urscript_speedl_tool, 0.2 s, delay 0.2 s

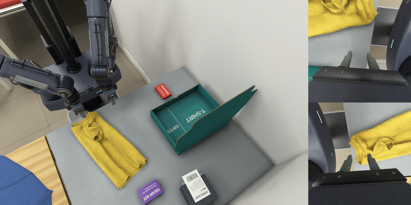R -362 872 464, 0 100 1, 53 1 -85, 47. L -223 872 540, 0 100 0, -53 0 85, 46. Base. Camera 985, 0 86 51, 100 0 0

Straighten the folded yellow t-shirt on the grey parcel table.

speedl(in_tool([0.049, 0.135, 0.070, -0.01, 0.01, 0.00]), a=5) # right
rq_move(154) # right
speedl(in_tool([0.000, 0.000, 0.000, 0.00, 0.00, 0.00]), a=5) # left
rq_move(148) # left
set_base([0.000, 0.000, 0.00])
